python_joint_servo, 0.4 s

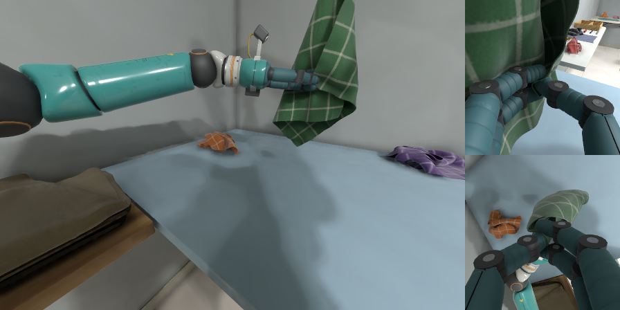R joints 139 51 -74 74 100 -102 -161, 562 -92 401, 34 -1 -94, -76 -60 -27, 0, tips 0 0 143, 12 1 147, -12 -6 143. L joints 75 38 -41 83 -51 45 -155, 562 -83 195, 2 -99 -10, -100 -2 0, 0, tips 0 0 141, 12 -5 145, -12 -4 144. Torso joints 423. Base. Head 10 22. Camera 193 16 173, 91 16 -38, 17 -98 0
right.servo_j([2.433, 0.883, -1.291, 1.297, 1.742, -1.788, -2.803])
right.gripper.move(0.000)
right.move_thumb(0.000, 0.000, 0.143)
right.move_index(0.012, 0.001, 0.147)
right.move_middle(-0.012, -0.006, 0.143)
left.servo_j([1.309, 0.671, -0.708, 1.453, -0.894, 0.783, -2.701])
left.gripper.move(0.000)
left.move_thumb(0.000, 0.000, 0.141)
left.move_index(0.012, -0.005, 0.145)
left.move_middle(-0.012, -0.004, 0.144)
torso.move(0.423)
base.move(0.000, 0.000, 0.000)
head.move(0.174, 0.385)

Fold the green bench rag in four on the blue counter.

right.servo_j([2.420, 0.915, -1.290, 1.326, 1.739, -1.780, -2.501])
right.move_thumb(0.000, 0.022, 0.128)
right.move_index(0.012, -0.021, 0.133)
right.move_middle(-0.012, -0.021, 0.134)
left.servo_j([1.382, 0.767, -0.779, 1.518, -0.958, 0.763, -2.550])
left.move_thumb(0.000, -0.017, 0.130)
left.move_index(0.012, 0.013, 0.135)
left.move_middle(-0.012, 0.011, 0.136)
